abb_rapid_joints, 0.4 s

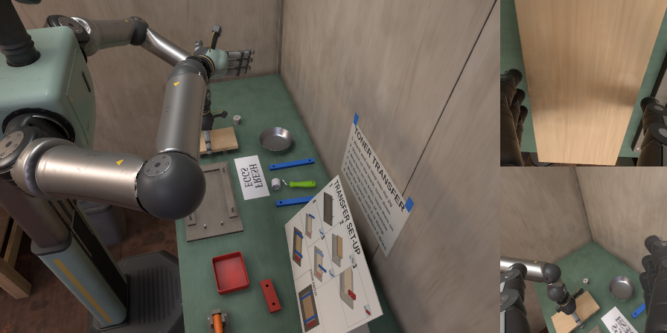R joints 110 40 -98 129 -19 -20 -147, 505 111 575, 45 84 -29, 84 -51 -17, 126, tips 0 -75 145, 23 74 147, 0 74 147, -23 74 147. L joints 50 58 -80 98 -68 -23 -147, 430 334 52, -1 0 -100, 0 -100 0, 126, tips 0 76 145, 23 -74 147, 0 -74 147, -23 -74 147. Torso joints 907. Base. Camera 397 -788 1108, 12 66 -74, 98 -21 -2
T_ROB_R: MoveAbsJ [109.7,40.2,-97.7,129.0,-19.0,-19.8,-146.7], vmax, fine, tool0;
T_ROB_R: g_MoveTo 126.1;
T_ROB_R: Set_thumb [0.0,-75.3,145.1];
T_ROB_R: Set_index [23.0,73.6,146.7];
T_ROB_R: Set_middle [0.0,73.6,146.7];
T_ROB_R: Set_ring [-23.0,73.6,146.7];
T_ROB_L: MoveAbsJ [50.0,57.5,-80.0,97.5,-67.8,-23.2,-146.7], vmax, fine, tool0;
T_ROB_L: g_MoveTo 126.1;
T_ROB_L: Set_thumb [0.0,75.7,144.9];
T_ROB_L: Set_index [23.0,-74.0,146.6];
T_ROB_L: Set_middle [0.0,-74.0,146.6];
T_ROB_L: Set_ring [-23.0,-74.0,146.6];
Set_torso [907.1];
Set_base [0.0,0.0,0.0];

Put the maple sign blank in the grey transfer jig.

T_ROB_R: MoveAbsJ [109.6,40.2,-97.8,128.9,-18.9,-19.7,-146.7], vmax, fine, tool0;
T_ROB_L: MoveAbsJ [49.4,57.1,-80.2,96.6,-66.6,-23.5,-147.5], vmax, fine, tool0;
T_ROB_L: Set_thumb [0.0,75.8,144.9];
T_ROB_L: Set_index [23.0,-74.1,146.5];
T_ROB_L: Set_middle [0.0,-74.1,146.5];
T_ROB_L: Set_ring [-23.0,-74.1,146.5];
Set_base [-0.1,0.0,0.0];
